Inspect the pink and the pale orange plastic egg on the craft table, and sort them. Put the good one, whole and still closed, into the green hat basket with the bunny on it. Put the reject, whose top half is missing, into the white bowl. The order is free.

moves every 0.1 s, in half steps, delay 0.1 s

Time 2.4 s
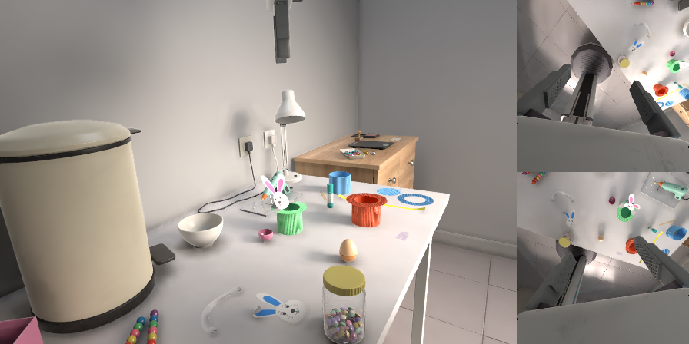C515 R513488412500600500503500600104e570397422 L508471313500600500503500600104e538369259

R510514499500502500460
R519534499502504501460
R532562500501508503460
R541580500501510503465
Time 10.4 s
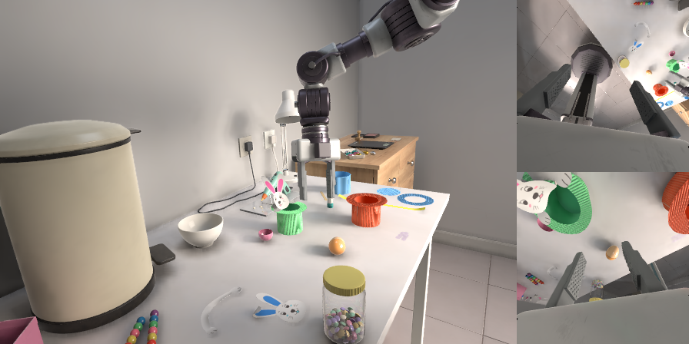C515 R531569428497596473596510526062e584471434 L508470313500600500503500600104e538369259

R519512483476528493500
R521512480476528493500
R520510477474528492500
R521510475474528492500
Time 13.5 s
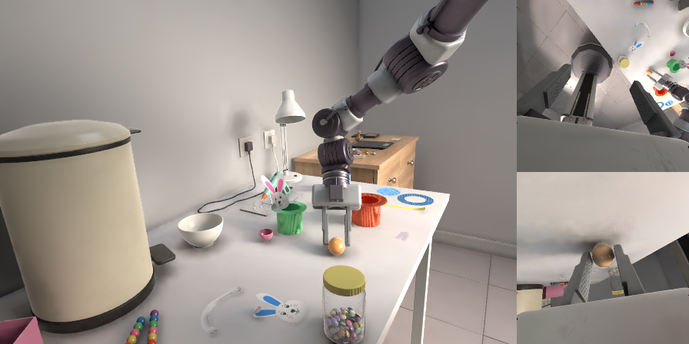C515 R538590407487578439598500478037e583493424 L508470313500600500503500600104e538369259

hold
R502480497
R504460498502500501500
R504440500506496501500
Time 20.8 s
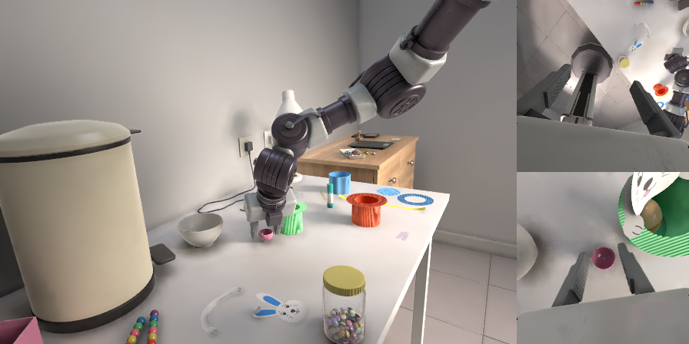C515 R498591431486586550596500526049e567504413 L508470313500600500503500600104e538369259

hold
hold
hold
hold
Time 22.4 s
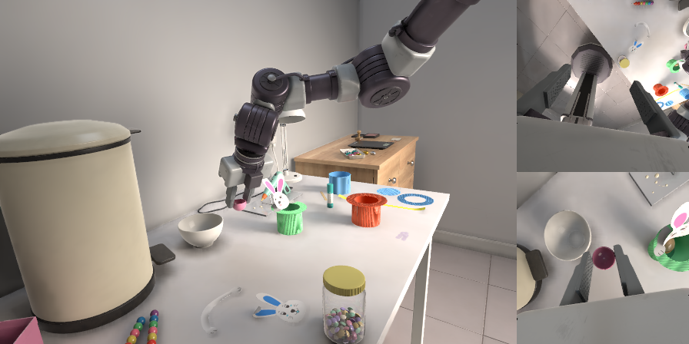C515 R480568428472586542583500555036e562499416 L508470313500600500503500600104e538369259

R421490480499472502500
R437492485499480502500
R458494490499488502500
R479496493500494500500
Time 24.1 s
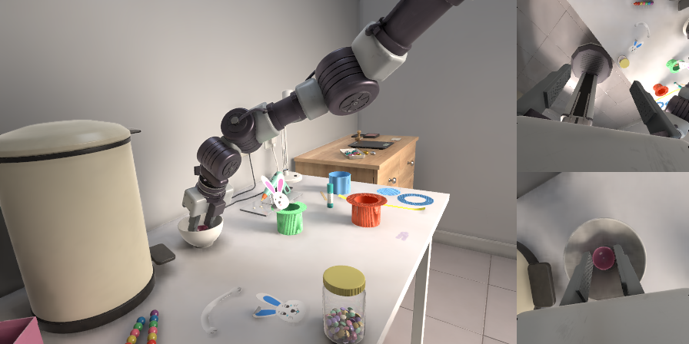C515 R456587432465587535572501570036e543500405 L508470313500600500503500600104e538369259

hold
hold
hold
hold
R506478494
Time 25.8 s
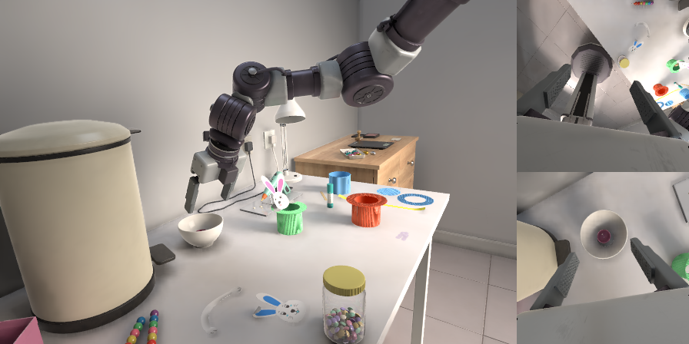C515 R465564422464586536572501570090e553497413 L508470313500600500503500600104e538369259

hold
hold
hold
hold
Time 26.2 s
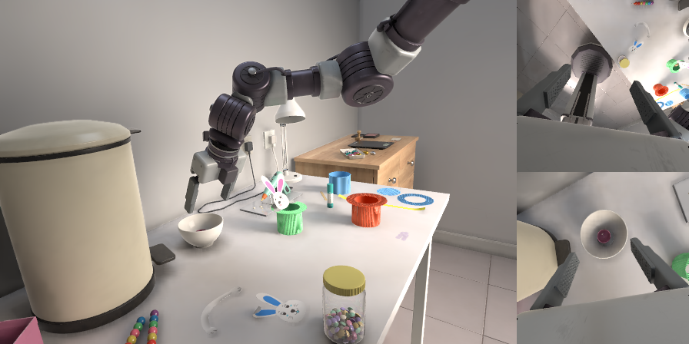C515 R465564422464586536572501570090e553497413 L508470313500600500503500600104e538369259

hold
hold
hold
hold
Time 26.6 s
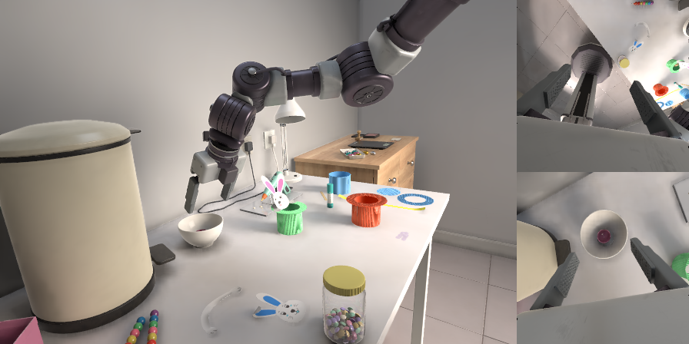C515 R465564422464586536572501570090e553497413 L508470313500600500503500600104e538369259

done
